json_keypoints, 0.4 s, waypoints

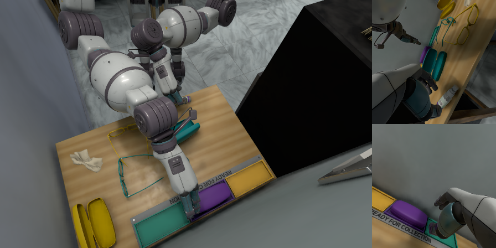R 830 37 119, 20 6 -98, 94 26 21, 62, tips 22 45 152, 30 128 154, 5 127 155. L 456 63 67, -5 51 -86, -100 -9 0, 41, tips 21 -27 153, 34 -88 155, 9 -88 155. Base. Camera 908 -6 743, -42 10 -90, 11 99 6
{"right": {"points": [805.5, 30.4, 236.9, 790.8, 26.6, 110.9, 868.3, 48.0, 128.1], "thumb": [22.0, 44.6, 152.0], "index": [30.5, 127.9, 154.2], "middle": [5.2, 126.6, 155.1]}, "left": {"points": [461.7, 1.3, 169.6, 425.5, 60.1, 66.9, 486.0, 65.6, 66.7], "thumb": [21.3, -27.3, 153.3], "index": [34.1, -88.3, 154.6], "middle": [9.2, -88.5, 154.6]}, "base": [0.0, 0.0, 0.000]}

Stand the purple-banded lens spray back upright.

{"right": {"points": [805.4, 30.7, 237.0, 790.9, 26.9, 111.1, 868.0, 48.2, 128.1], "thumb": [22.2, 44.6, 152.0], "index": [30.6, 128.0, 154.3], "middle": [5.2, 126.4, 154.8]}, "left": {"points": [459.6, 7.1, 143.4, 432.6, 60.0, 36.8, 476.9, 63.4, 36.5], "thumb": [21.4, -35.7, 153.3], "index": [34.1, -79.5, 154.7], "middle": [9.2, -79.7, 154.6]}, "base": [-0.1, 0.1, 0.000]}
